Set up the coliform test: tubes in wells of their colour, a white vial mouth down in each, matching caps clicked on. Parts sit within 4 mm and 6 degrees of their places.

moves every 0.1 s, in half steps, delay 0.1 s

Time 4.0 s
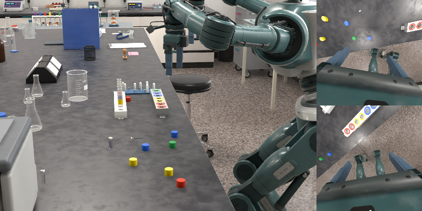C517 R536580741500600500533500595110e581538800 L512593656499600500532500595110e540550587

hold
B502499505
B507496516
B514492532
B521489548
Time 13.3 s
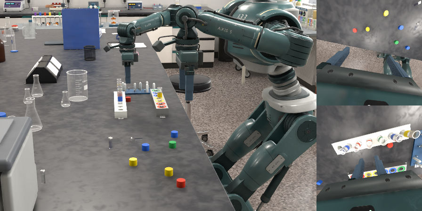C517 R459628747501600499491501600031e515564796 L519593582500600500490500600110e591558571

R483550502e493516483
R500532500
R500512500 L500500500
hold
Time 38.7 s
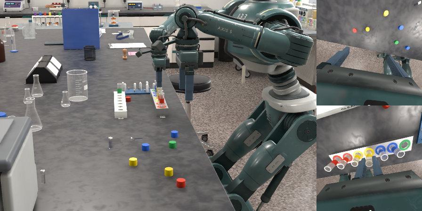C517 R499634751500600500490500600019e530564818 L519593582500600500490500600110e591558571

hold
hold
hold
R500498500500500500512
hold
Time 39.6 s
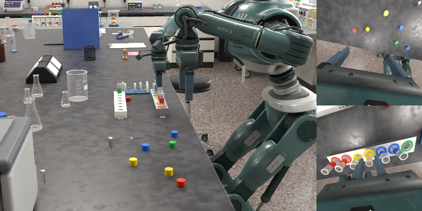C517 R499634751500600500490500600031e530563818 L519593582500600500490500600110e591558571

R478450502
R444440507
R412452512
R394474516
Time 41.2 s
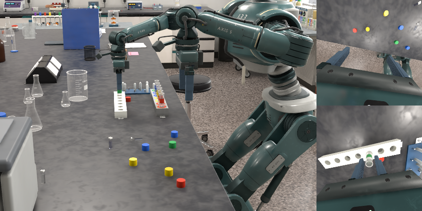C517 R456634757500600500490500600031e516565799 L519593582500600500490500600110e591558571

hold
hold
hold
hold
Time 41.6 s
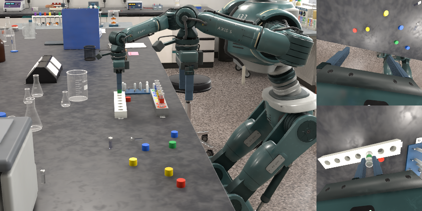C517 R456635757500600500490500600019e516565799 L519593582500600500490500600110e591558571

hold
R500480500
R500446500
R507420504
R520414513
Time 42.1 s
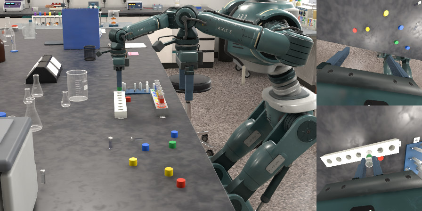C517 R456625758500600500490500600019e517561801 L519593582500600500490500600110e591558571

R546430529
R574456549
R592482561
R599496564
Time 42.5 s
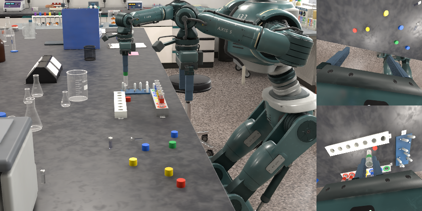C517 R470615767500600500490500600019e527557815 L519593582500600500490500600110e591558571

R600508563e586502578
R598518562e587506567
R586532555e582512555
R568548543
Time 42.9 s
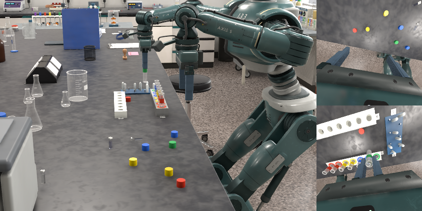C517 R490618779500600500490500600019e546559830 L519593582500600500490500600110e591558571

R545542526
R521522511
hold
hold
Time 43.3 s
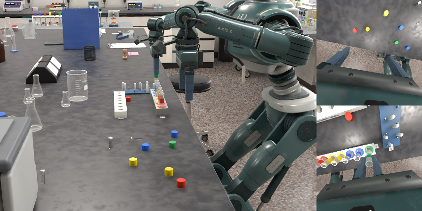C517 R496624783500600500490500600019e551561833 L519593582500600500490500600110e591558571

R497510501
R498520499
R498534499
R500542500
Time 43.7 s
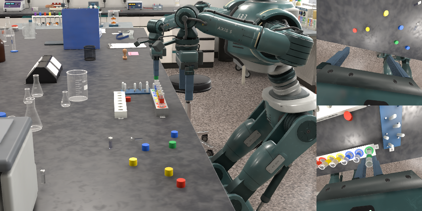C517 R496629783500600500490500600019e550561832 L519593582500600500490500600110e591558571

R500542500
R500532500
R500516500
hold
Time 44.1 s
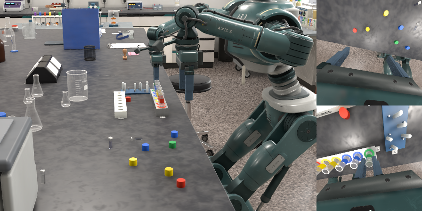C517 R496635783500600500490500600019e550563832 L519593582500600500490500600110e591558571

R500500500
hold
R500500500500500500512
hold
hold
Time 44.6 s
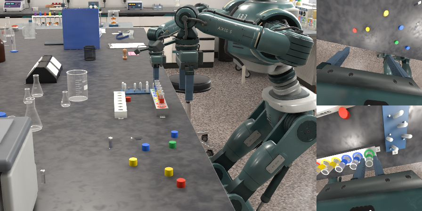C517 R496635783500600500490500600031e550563832 L519593582500600500490500600110e591558571

hold
R500498500
R500482500
R499462502
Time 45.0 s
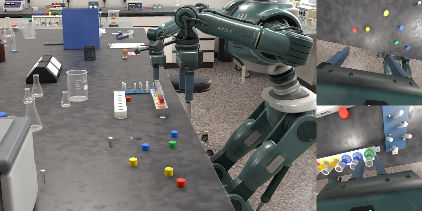C517 R496633783500600500490500600031e550563832 L519593582500600500490500600110e591558571

R496444512
R491440525
R481470558
R472510587
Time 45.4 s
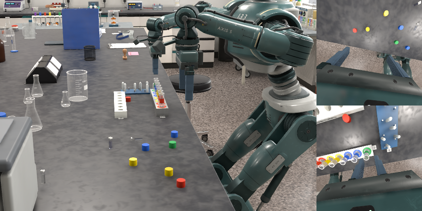C517 R494623789500600500490500600031e553561834 L519593582500600500490500600110e591558571

R468538603
R468546598
R472544587
R477538572502500501500e496502500
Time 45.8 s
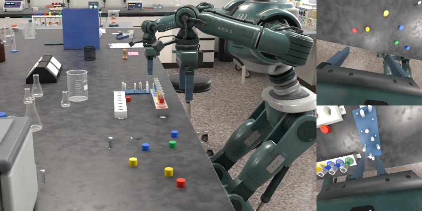C517 R486633811501600499490501600031e556563835 L519593582500600500490500600110e591558571

R487522541e497496501
R495506513
hold
hold
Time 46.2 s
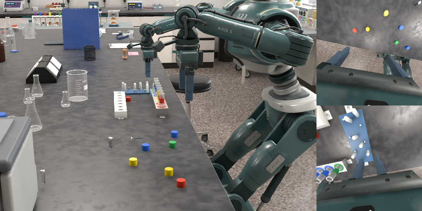C517 R485634814500600500490500600031e555563835 L519593582500600500490500600110e591558571

R496520495500500500491
R495540493
R496546495
R498538499
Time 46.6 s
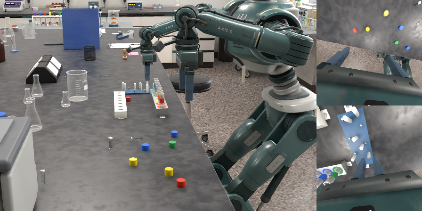C517 R484642813500600500490500600022e553564834 L519593582500600500490500600110e591558571

R500522500
R500508500
hold
hold
R500500500500500500486
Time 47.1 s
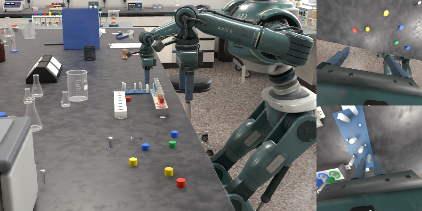C517 R484644813500600500490500600022e552565833 L519593582500600500490500600110e591558571

hold
hold
hold
R501484498
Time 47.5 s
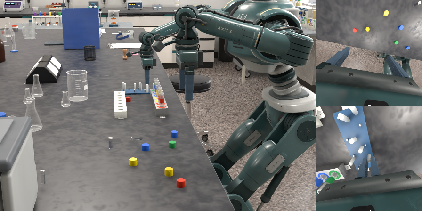C517 R484644813500600500490500600010e552565833 L519593582500600500490500600110e591558571

R501458498
R503434486
R510422464
R519426444
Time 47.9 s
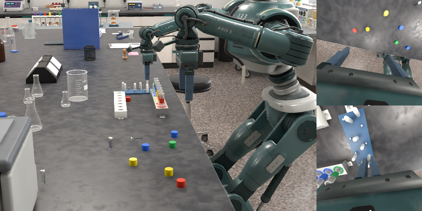C517 R485632810500600500490500600010e555563834 L519593582500600500490500600110e591558571

R527436428
R530448419
R531460412
R529476416
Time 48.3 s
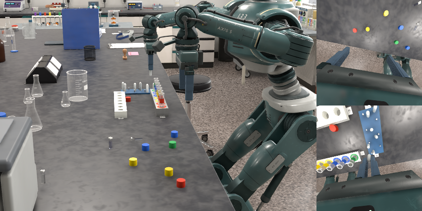C517 R492620793500600500490500600010e554561834 L519593582500600500490500600110e591558571

R525494427e479490489
R517504450
R508504477
hold
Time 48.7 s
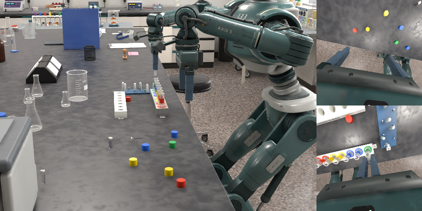C517 R495620783500600500490500600010e551559833 L519593582500600500490500600110e591558571

hold
R500508500
R503518499
R503530499
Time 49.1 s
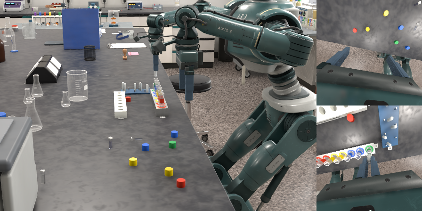C517 R496622782500600500490500600010e551560833 L519593582500600500490500600110e591558571

R500534500
R499532502
R500526500
R500516500
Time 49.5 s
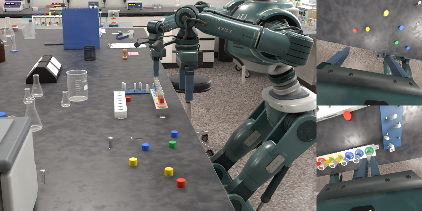C517 R496628783500600500490500600010e550561832 L519593582500600500490500600110e591558571

R500506500
hold
hold
R500498500500502500512
hold
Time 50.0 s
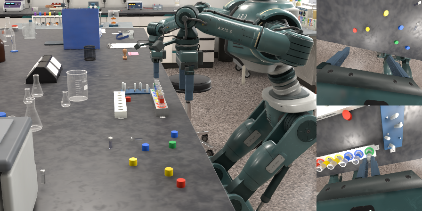C517 R496629783500600500491500600010e550562832 L519593582500600500490500600110e591558571

R500500500
hold
R500494500
R499482502
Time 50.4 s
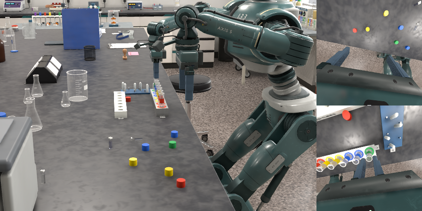C517 R496628783500600500491500600022e550562832 L519593582500600500490500600110e591558571

R497486519
R493506546
R492528570
R491542581
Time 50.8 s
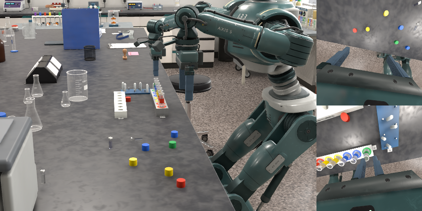C517 R495629791500600500491500600022e554562834 L519593582500600500490500600110e591558571

R491544577
R490538565
R494528545
R499512520
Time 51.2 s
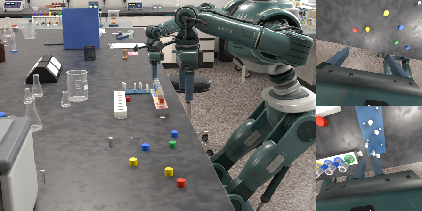C517 R493637805500600500491500600022e558564836 L519593582500600500490500600110e591558571

R500502504
hold
hold
R501510498
R501522498
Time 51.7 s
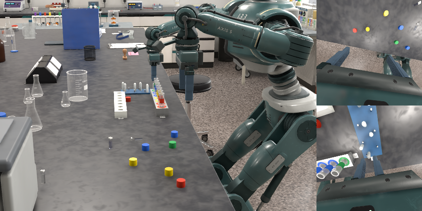C517 R493637805500600500491500600022e558564836 L519593582500600500490500600110e591558571

R500532500
R500534500
R500522500
R500508500
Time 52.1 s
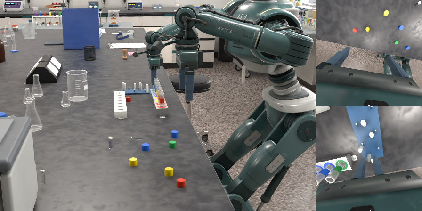C517 R493644805500600500491500600022e557565835 L519593582500600500490500600110e591558571

hold
hold
R500500500500500500486
hold
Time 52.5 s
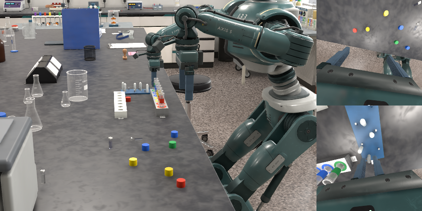C517 R493644805500600500491500600016e557565835 L519593582500600500490500600110e591558571

hold
hold
R500494500
R499462497500500500497
